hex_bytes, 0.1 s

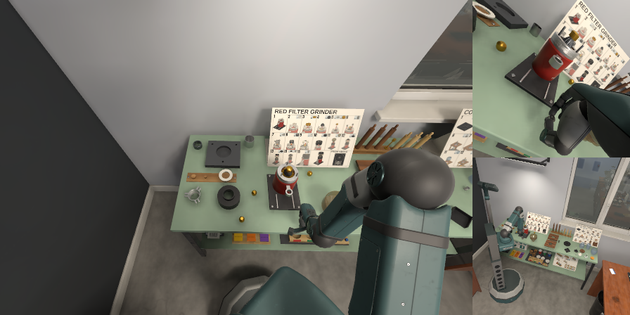R 274 828 270, 0 100 0, 21 0 98, 3, tips 18 33 106, 18 58 108, 7 43 69. Base. Head 49 54. Camera 861, 0 81 58, 100 0 0

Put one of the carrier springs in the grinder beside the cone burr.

81982C6EB7FF8027F0FE1800800800800800800800800800800800800800800
